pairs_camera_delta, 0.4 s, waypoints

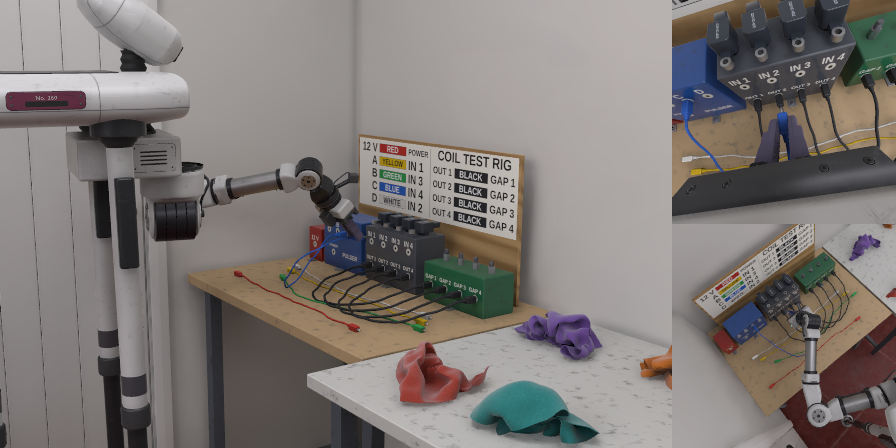R 52 28 2302, 53 68 50, 56 16 -81, 13. Base. Camera 617, 0 -98 -19

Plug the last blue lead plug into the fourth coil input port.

position x=+74 y=+25 z=-50 rotation rx=+0.0 ry=+0.5 rz=+0.1 grip=-13 | base forward=+0 left=+0 turn_left=+0.0
